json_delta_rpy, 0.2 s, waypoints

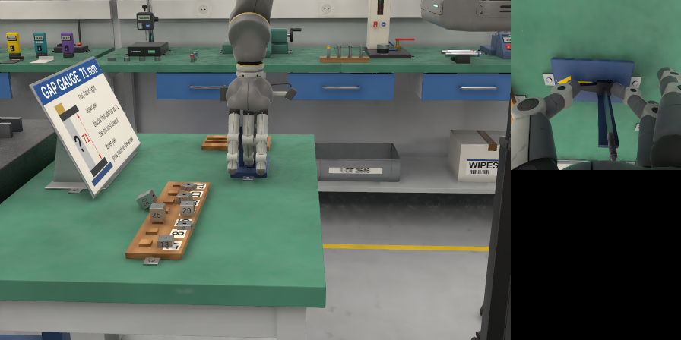R 521 -75 889, 0 -1 -100, 3 100 -1, 46, tips 0 -36 175, 30 99 175, 0 33 178, -30 99 175. Base. Camera 441 1365 1298, 5 -95 -30, -100 -5 -1

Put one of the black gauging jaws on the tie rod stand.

{"arm": {"position": {"x": 0.0, "y": -0.2, "z": 0.0}, "rotation": {"roll": 0.2, "pitch": 0.1, "yaw": 0.6}, "grip": 0.34, "thumb": {"thumb_x": 0.0, "thumb_y": -3.1, "thumb_z": 0.0}, "index": {"index_x": 0.0, "index_y": -0.2, "index_z": 0.1}, "middle": {"middle_x": 0.0, "middle_y": 3.6, "middle_z": 0.1}, "ring": {"ring_x": 0.0, "ring_y": -0.2, "ring_z": 0.1}}, "base": {"forward": 0.8, "left": 0.0, "turn_left": 0.0}}
